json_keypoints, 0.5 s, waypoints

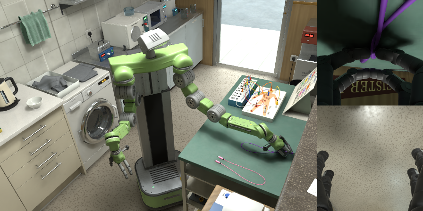R 397 -342 818, -2 3 -100, 87 48 0, 126, tips 18 -74 147, 18 74 147, -18 74 147, -18 -74 147. L 627 660 818, 23 68 -69, -95 31 0, 6, tips 18 15 131, 18 -7 130, -18 -5 132, -18 5 132. Base. Camera 1642 -339 2111, -80 18 -57, 28 96 -9
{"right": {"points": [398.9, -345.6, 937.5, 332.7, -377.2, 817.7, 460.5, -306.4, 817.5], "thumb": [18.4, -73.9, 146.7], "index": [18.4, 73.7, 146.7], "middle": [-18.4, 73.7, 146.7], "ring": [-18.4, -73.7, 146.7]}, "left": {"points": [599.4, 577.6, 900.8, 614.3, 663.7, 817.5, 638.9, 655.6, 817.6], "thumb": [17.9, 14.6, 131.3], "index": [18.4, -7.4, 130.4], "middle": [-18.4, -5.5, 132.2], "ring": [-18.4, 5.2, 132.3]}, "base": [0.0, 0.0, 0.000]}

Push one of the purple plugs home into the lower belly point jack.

{"right": {"points": [398.3, -344.7, 938.4, 332.2, -376.2, 818.6, 460.0, -305.4, 818.5], "thumb": [18.4, -73.8, 146.7], "index": [18.4, 73.6, 146.7], "middle": [-18.4, 73.6, 146.7], "ring": [-18.4, -73.6, 146.7]}, "left": {"points": [599.4, 577.5, 938.7, 617.1, 662.8, 855.5, 636.1, 656.6, 855.6], "thumb": [18.1, 7.7, 127.6], "index": [18.4, 1.2, 126.3], "middle": [-18.4, 6.5, 125.2], "ring": [-18.4, -6.8, 125.3]}, "base": [0.2, 0.3, 0.000]}
